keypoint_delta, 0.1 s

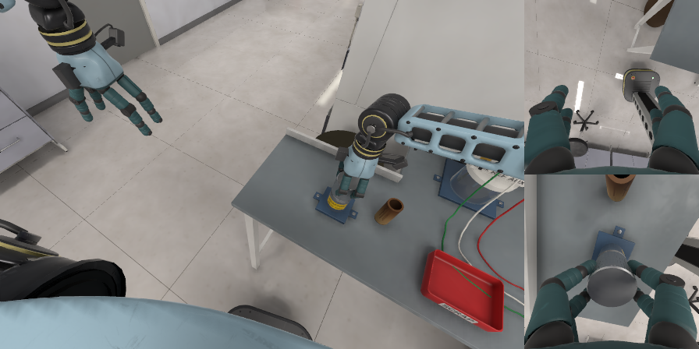R 219 500 321, 0 100 0, -23 0 -97, 38, tips 20 -26 130, 19 28 131, -19 28 130, -19 -27 130. L -276 301 352, 0 100 0, 96 0 -29, 112, tips 19 66 131, 19 -66 131, -19 -66 131, -19 66 131. Base. Camera 618, 0 82 58, 100 0 0

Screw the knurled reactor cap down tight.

R499499500520501472481501529t499539478i500445458m500445458r500554458 L500500500500500500500500500 B500500500
